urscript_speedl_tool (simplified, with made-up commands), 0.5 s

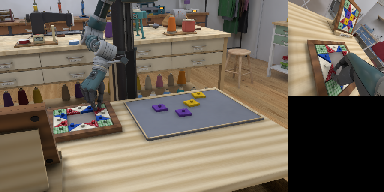R -193 417 964, 2 100 -2, -51 -1 -86, 2, tips 15 35 124, 16 57 125, 7 45 63, -10 42 56, -22 42 51. Base. Camera 458, -1 36 93, 100 2 0

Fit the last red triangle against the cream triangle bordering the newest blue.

speedl(in_tool([0.001, -0.001, 0.004, 0.00, 0.00, 0.00]), a=5)
rq_move(244)
set_thumb([-0.003, -0.032, 0.009])
set_index([-0.004, 0.033, 0.011])
set_middle([0.000, 0.000, 0.000])
set_ring([0.000, 0.000, 0.000])
set_little([0.000, 0.000, 0.000])
set_base([0.000, 0.000, 0.000])
